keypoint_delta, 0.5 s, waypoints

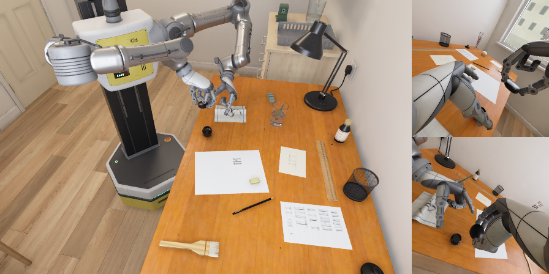R -17 607 814, 0 100 0, 95 0 -30, 33, tips 14 24 133, 26 74 135, 7 74 135, -11 47 60. L 39 661 861, -63 50 -60, -69 0 72, 73, tips 9 10 133, 16 -112 134, 7 -47 80, -11 -43 71. Camera 801, -1 70 71, 100 1 0

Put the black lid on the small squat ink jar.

R506532506512500495486500504t501518497i498489497m500495499r500500500 L494545495517499483483499518t503482501i500516501m500500500r500500500
